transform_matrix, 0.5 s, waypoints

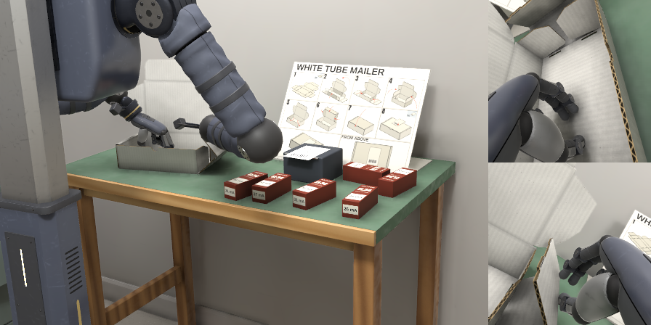R 530 -101 876, 58 23 -78, 79 8 61, 16, tips 12 32 123, 24 63 125, 7 63 125, -10 40 66, -22 39 60. L 498 124 817, 1 0 -100, -43 90 -1, 28, tips 15 -25 123, 24 -69 125, 6 -67 125, -10 -42 60, -22 -40 54. Base. Camera -1079 -985 1355, 85 44 -28, 45 -89 -4
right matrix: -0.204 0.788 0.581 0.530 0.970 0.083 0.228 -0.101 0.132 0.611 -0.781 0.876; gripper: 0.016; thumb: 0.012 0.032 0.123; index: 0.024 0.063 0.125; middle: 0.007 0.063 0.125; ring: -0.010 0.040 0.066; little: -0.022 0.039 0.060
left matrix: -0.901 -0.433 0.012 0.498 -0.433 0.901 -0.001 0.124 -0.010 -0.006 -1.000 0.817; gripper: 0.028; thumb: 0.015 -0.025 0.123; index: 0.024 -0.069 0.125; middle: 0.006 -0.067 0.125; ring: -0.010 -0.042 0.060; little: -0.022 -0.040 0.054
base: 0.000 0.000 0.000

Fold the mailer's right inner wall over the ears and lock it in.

right matrix: -0.229 0.782 0.579 0.532 0.965 0.103 0.242 -0.094 0.130 0.615 -0.778 0.873; gripper: 0.022; thumb: 0.025 0.027 0.125; little: -0.021 0.039 0.059
left matrix: -0.905 -0.426 0.005 0.494 -0.426 0.905 0.007 0.128 -0.007 0.005 -1.000 0.794; gripper: 0.020; thumb: 0.015 -0.030 0.123; index: 0.023 -0.065 0.124; middle: 0.006 -0.066 0.125; ring: -0.010 -0.043 0.057; little: -0.022 -0.041 0.052
base: 0.000 0.000 0.001
